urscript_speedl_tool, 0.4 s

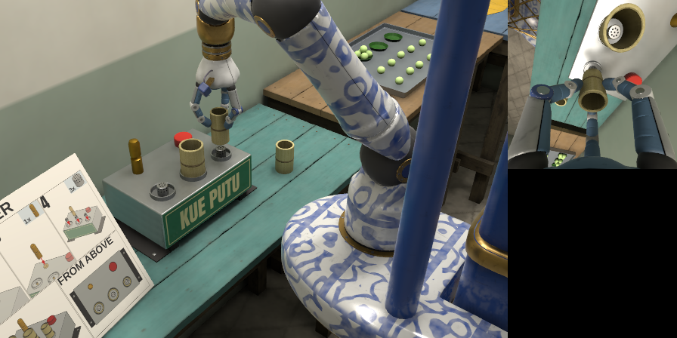R -77 621 1076, 0 100 0, -73 0 69, 34, tips 0 -24 146, 22 13 146, -22 13 146. Base. Camera 1573, 0 57 82, 100 0 0

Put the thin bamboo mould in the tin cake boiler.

speedl(in_tool([-0.002, 0.002, 0.059, -0.01, 0.02, 0.00]), a=5)
rq_move(220)
set_thumb([0.000, 0.000, 0.000])
set_index([0.000, 0.000, 0.000])
set_middle([0.000, 0.000, 0.000])
set_base([0.000, 0.000, 0.000])
